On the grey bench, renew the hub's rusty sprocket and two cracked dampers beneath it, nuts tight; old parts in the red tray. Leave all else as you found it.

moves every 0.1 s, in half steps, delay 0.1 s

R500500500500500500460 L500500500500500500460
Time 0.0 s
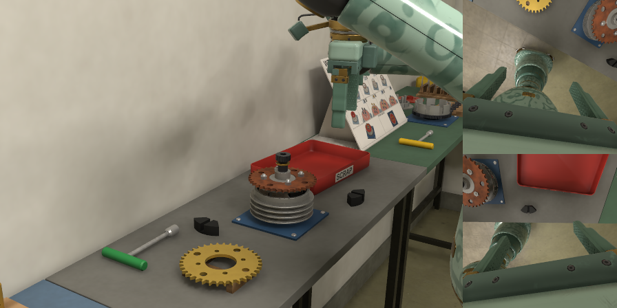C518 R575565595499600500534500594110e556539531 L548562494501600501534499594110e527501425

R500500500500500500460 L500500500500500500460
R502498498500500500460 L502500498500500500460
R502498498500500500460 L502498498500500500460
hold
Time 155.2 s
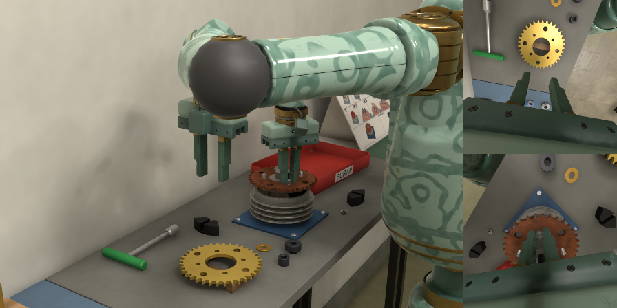C518 R529610546499600500412499453012e575561603 L492587491500600501582501443034e499529418

R502500500502380500500e508526489
R502500500500380500500
R502500500500382500500
R502500500500382502500e508526487
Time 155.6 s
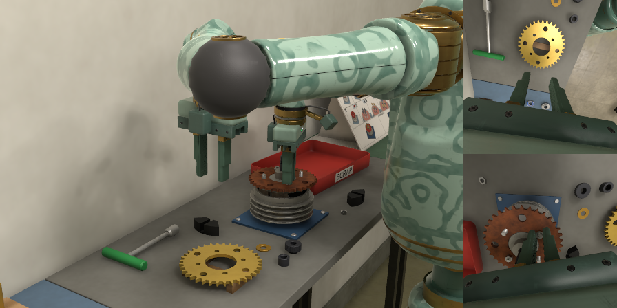C518 R529610546499600500480500402012e576566601 L492587491500600502582501443034e499529418

R502500500500380502500
R502500500500382500500e509526485
R502500500502380500500
R502500500500408500500
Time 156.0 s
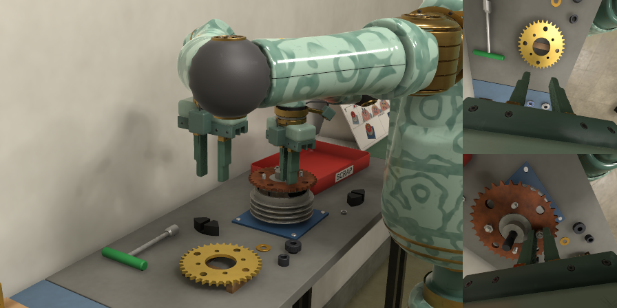C518 R529610546499600500553500415012e578571598 L492587491500600501582501443034e499529418

R502500500500454500500
hold
R502500500500498500500
hold
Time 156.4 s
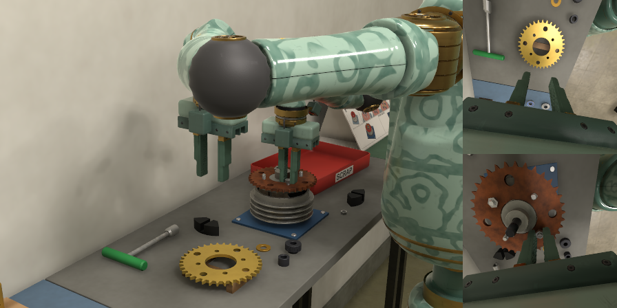C518 R529610546499600500589501454012e578573597 L492587491500600502582501443034e499529418

hold
R502500500500500500510
R502500500500500500509
hold
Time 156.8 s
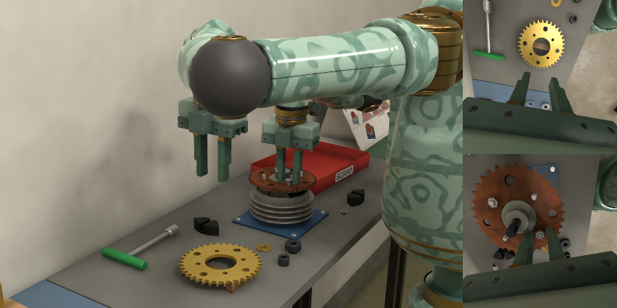C518 R529610546499600500589501454022e578573597 L492587491500600501582501443034e499529418

R500498500
R500498500500526500500
R500498500500574500500e497488506
R500500500500606500500
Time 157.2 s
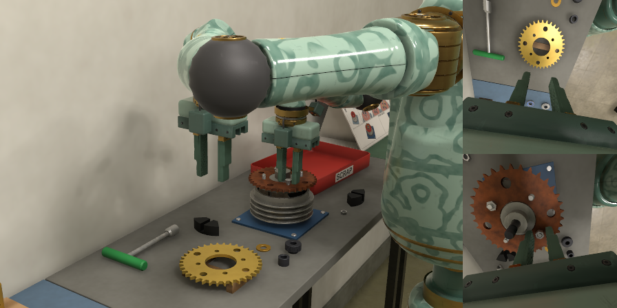C518 R529610546499600500581501442021e578573597 L492587491500600501582501443034e499529418

R500500500500618500500
R500498500500620500500e491476515
R502498500498620500500
R502500500498618500500
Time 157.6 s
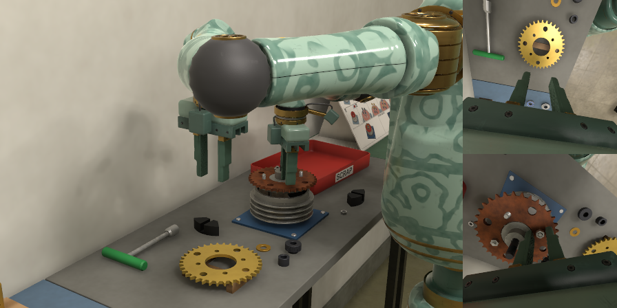C518 R529610546499600500509500400021e577568600 L492587491500600501582501443034e499529418

R500498500500618500500e492476511
R500498500500618498500
R502500498498620498500
R500498500500620500500e494478509
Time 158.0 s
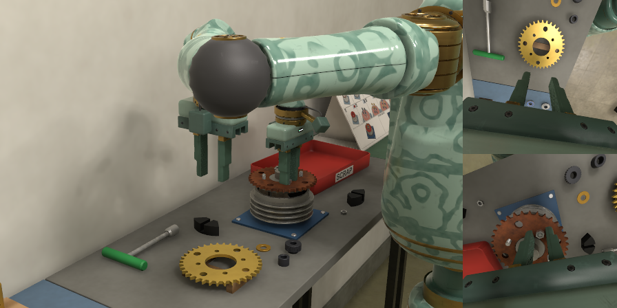C518 R529610546499600500430499429021e575563602 L492587491500600501582501443034e499529418

R500498500500618500500
R502500500500618500500
R502500500500620500500
R502498500498620500500e495480505
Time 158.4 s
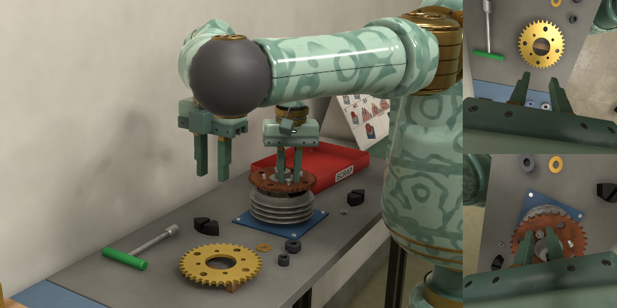C518 R529610546499600500400499508021e573558604 L492587491500600501582501443034e499529418

R500498500498618500500
R500498500498618498500
R500500498498618498500
R500498498500620500500e493476503
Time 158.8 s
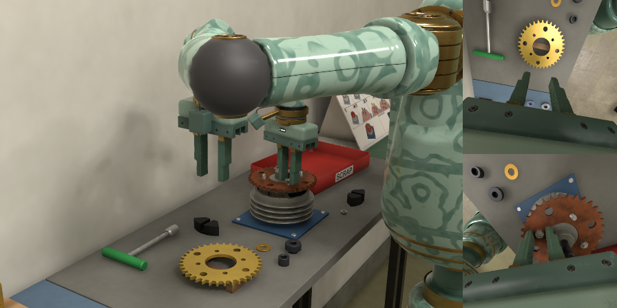C518 R529610546499600500442500581021e572553605 L492587491500600501582501443034e499529418

R502498500500620500500
R502500500500618500500
R500498500500618500500e494478501
R500498500498620500500
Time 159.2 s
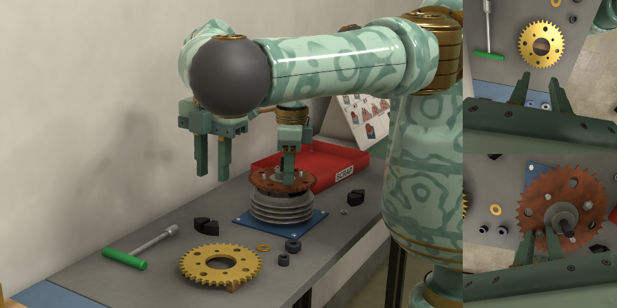C518 R529610546499600500525500597021e570547606 L492587491500600501582501443034e499529418

R502500498498620500500
R502500500498594500488
R500498500500546498500
R500498500
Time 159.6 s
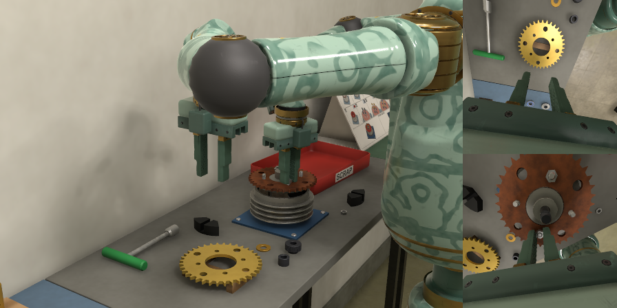C518 R529610546499600500584501555012e569542606 L492587491500600501582501443034e499529418

R500498500500500500500
R502498500500474502497
R502498500500430502497e506522501
R502498500500398500505
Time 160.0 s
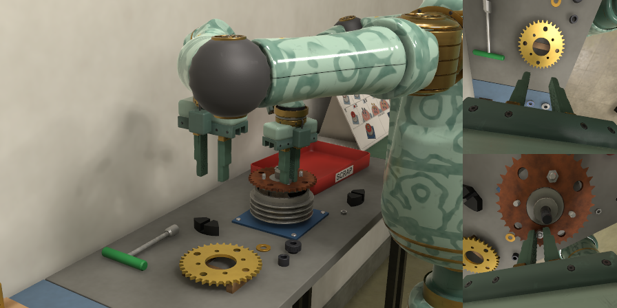C518 R529610546499600500581501559012e569542606 L492587491500600501582501443034e499529418

R500498500500388500500
R500498500500386500500
R500498500500386500500
R502498500500386500500e508528499
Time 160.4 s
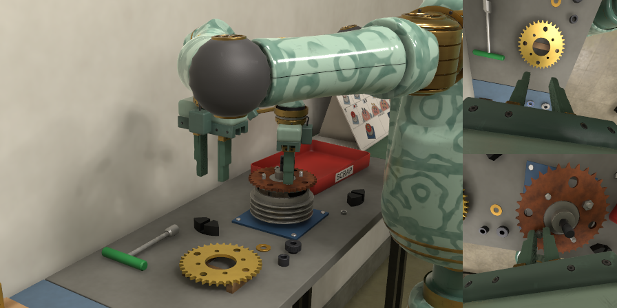C518 R529610546499600500505500600012e571547606 L492587491500600501582501443034e499529418

R502498500500386502500
R500498500500386502500
R500498500502386500500
R500498500502386500500e507524495
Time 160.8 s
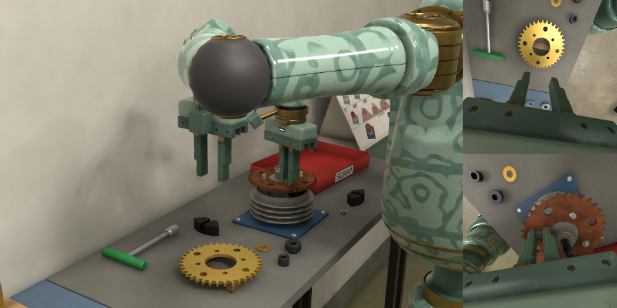C518 R529610546499600499429500571012e572553605 L492587491500600501582501443034e499529418

R500498500500386502500
R502498498500386502500
R502498498500386500500
R500498498500386500500e508526491
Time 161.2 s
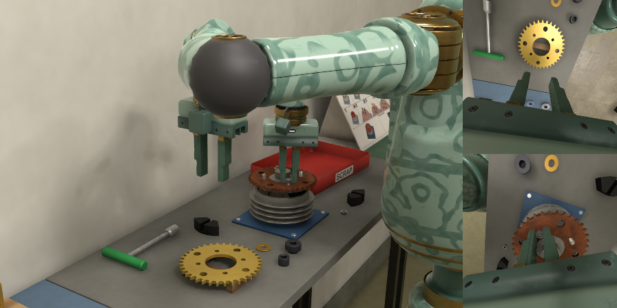C518 R529610546499600500400499495012e573557604 L492587491500600501582501443034e499529418

R502498500500384500500
R502498500500384502500
R502498500500386502500
R502498500500386500500e508526489
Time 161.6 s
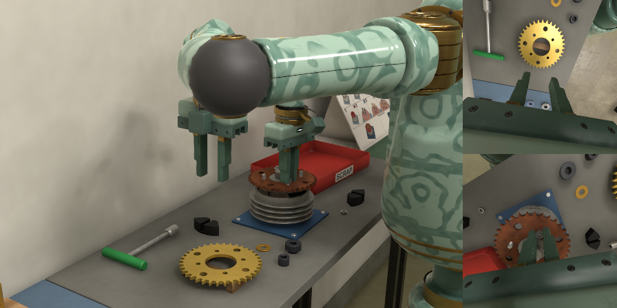C518 R529610546499600500437499422012e575562603 L492587491500600502582501443034e499529418

R502498500500386500500
R502498500500386502500
R502498500500386502500
R502498500502386500500e506524487
